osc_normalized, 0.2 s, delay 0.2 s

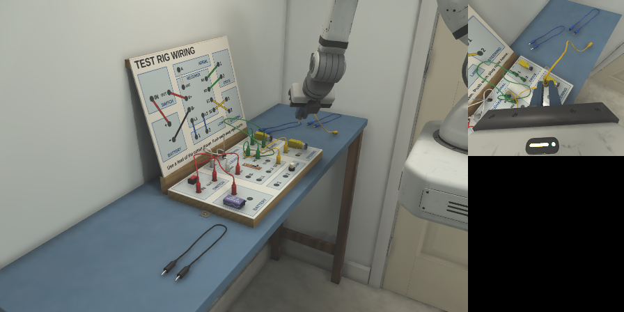R 493 -107 973, 44 -49 -75, -79 -61 -6, 10. Base. Camera 91 908 1346, 48 -77 -43, -85 -53 0

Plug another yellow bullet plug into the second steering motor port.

[-0.005, 0.016, -0.150, -0.003, 0.012, -0.004, 1.00, 0.000, 0.000, 0.000]
